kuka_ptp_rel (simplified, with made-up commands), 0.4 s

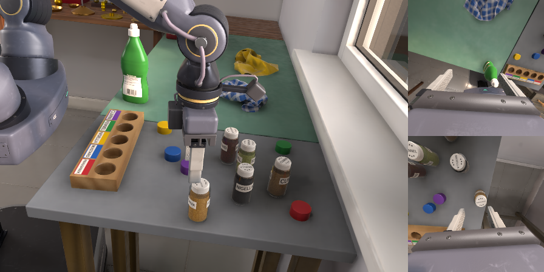R joints 17 30 -4 84 -20 61 -12, 487 -407 911, 0 0 -100, 0 -100 0, 53. L joints -19 18 3 80 -20 89 23, 451 157 1111, 0 0 -100, 0 -100 0, 110. Torso joints 477. Base. Camera 415 -882 1259, 15 84 -52, 99 -13 8

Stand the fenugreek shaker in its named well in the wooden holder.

R: PTP_REL {A1 1.07, A2 2.08, A3 -0.04, A4 -3.33, A5 0.47, A6 0.79, A7 -1.54}
L: PTP_REL {A1 -0.01, A2 -0.07, A3 0.01, A4 0.07, A5 0.00, A6 -0.01, A7 0.02}
